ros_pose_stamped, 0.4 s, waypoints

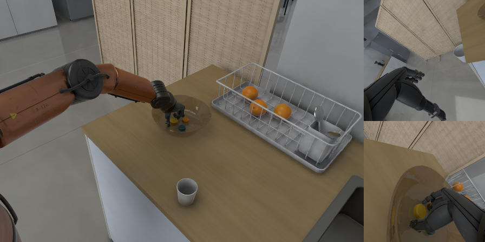R 607 -530 17, 0 0 -100, 81 -58 0, 29, tips 13 10 105, 13 68 105, 5 36 63, -8 34 56. L 429 -10 288, 0 0 -100, -100 0 0, 81, tips 13 10 103, 18 -89 104, 3 -89 105, -11 -90 102. Camera -236 -549 741, 76 -1 -65, 2 -100 5
right_pose: {position: {x: 0.6075, y: -0.5304, z: 0.0171}, orientation: {x: 0.890, y: 0.456, z: 0.002, w: 0.002}}
right_gripper: {position: 0.0295}
right_thumb: {thumb_x: 0.0126, thumb_y: 0.0102, thumb_z: 0.1046}
right_index: {index_x: 0.0129, index_y: 0.0680, index_z: 0.1055}
right_middle: {middle_x: 0.0051, middle_y: 0.0365, middle_z: 0.0625}
right_ring: {ring_x: -0.0083, ring_y: 0.0338, ring_z: 0.0560}
left_pose: {position: {x: 0.4293, y: -0.0098, z: 0.2876}, orientation: {x: -0.707, y: 0.707, z: 0.000, w: 0.000}}
left_gripper: {position: 0.0806}
left_thumb: {thumb_x: 0.0126, thumb_y: 0.0103, thumb_z: 0.1033}
left_index: {index_x: 0.0178, index_y: -0.0890, index_z: 0.1043}
left_middle: {middle_x: 0.0034, middle_y: -0.0895, middle_z: 0.1053}
left_ring: {ring_x: -0.0106, ring_y: -0.0901, ring_z: 0.1021}

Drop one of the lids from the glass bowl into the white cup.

right_pose: {position: {x: 0.6079, y: -0.5326, z: 0.0156}, orientation: {x: 0.890, y: 0.456, z: 0.001, w: 0.002}}
right_gripper: {position: 0.0120}
right_thumb: {thumb_x: 0.0134, thumb_y: 0.0248, thumb_z: 0.1027}
right_index: {index_x: 0.0134, index_y: 0.0540, index_z: 0.1035}
right_middle: {middle_x: 0.0051, middle_y: 0.0364, middle_z: 0.0600}
right_ring: {ring_x: -0.0083, ring_y: 0.0338, ring_z: 0.0535}
left_pose: {position: {x: 0.4294, y: -0.0101, z: 0.2876}, orientation: {x: -0.707, y: 0.707, z: 0.000, w: 0.000}}
